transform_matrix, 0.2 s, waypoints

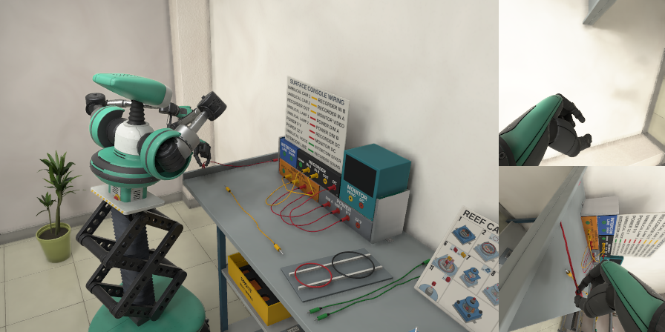R 345 -58 98, -45 -58 -67, 77 -64 4, 1, tips 14 37 124, 15 61 125, 7 45 63, -10 43 56, -22 42 51. L 561 326 149, 47 56 -68, -79 60 -5, 13, tips 15 -27 124, 15 -67 126, 6 -44 74, -10 -40 66, -21 -39 60. Base. Camera -787 -1476 948, 64 63 -43, 70 -71 0
right matrix: 0.453 0.767 -0.454 0.345 0.500 -0.640 -0.583 -0.058 -0.738 0.037 -0.673 0.098; gripper: 0.001; thumb: 0.014 0.037 0.124; index: 0.015 0.061 0.125; middle: 0.007 0.045 0.063; ring: -0.010 0.043 0.056; little: -0.022 0.042 0.051
left matrix: -0.381 -0.795 0.473 0.561 -0.565 0.605 0.561 0.326 -0.732 -0.054 -0.679 0.149; gripper: 0.013; thumb: 0.015 -0.027 0.124; index: 0.015 -0.067 0.126; middle: 0.006 -0.044 0.074; ring: -0.010 -0.040 0.066; little: -0.021 -0.039 0.060
base: 0.000 0.000 0.000

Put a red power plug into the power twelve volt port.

right matrix: 0.360 0.858 -0.366 0.348 0.566 -0.512 -0.646 -0.057 -0.741 0.025 -0.671 0.109; gripper: 0.000; thumb: 0.014 0.044 0.122; index: 0.016 0.054 0.123; ring: -0.010 0.044 0.056; little: -0.022 0.042 0.052
left matrix: -0.381 -0.795 0.473 0.561 -0.565 0.605 0.561 0.326 -0.732 -0.053 -0.679 0.149; index: 0.016 -0.066 0.125
